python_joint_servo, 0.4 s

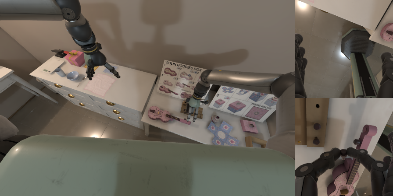R joints 81 44 -117 87 -66 11 -48, 436 -292 93, -31 9 -95, -95 -3 30, 8, tips 0 -14 144, 23 78 145, 0 11 146, -23 79 145. L joints 130 44 -126 113 -74 23 -117, 494 263 394, 0 0 -100, 0 -100 0, 126, tips 0 76 145, 23 -74 147, 0 -74 147, -23 -74 147. Torso joints 866. Base. Camera 123 3 797, 51 3 -86, 6 -100 0
right.servo_j([1.419, 0.770, -2.037, 1.526, -1.156, 0.193, -0.836])
right.gripper.move(0.008)
right.move_thumb(0.000, -0.014, 0.144)
right.move_index(0.023, 0.078, 0.145)
right.move_middle(0.000, 0.011, 0.146)
right.move_ring(-0.023, 0.079, 0.145)
left.servo_j([2.273, 0.773, -2.200, 1.964, -1.289, 0.404, -2.050])
left.gripper.move(0.126)
left.move_thumb(0.000, 0.076, 0.145)
left.move_index(0.023, -0.074, 0.147)
left.move_middle(0.000, -0.074, 0.147)
left.move_ring(-0.023, -0.074, 0.147)
torso.move(0.866)
base.move(0.000, 0.000, 0.000)

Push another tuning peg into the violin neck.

right.servo_j([1.478, 0.486, -2.218, 1.366, -1.255, 0.357, -1.471])
right.gripper.move(0.000)
right.move_thumb(0.000, -0.003, 0.140)
right.move_middle(0.000, -0.006, 0.138)
left.servo_j([2.272, 0.775, -2.201, 1.966, -1.287, 0.402, -2.049])
torso.move(0.867)
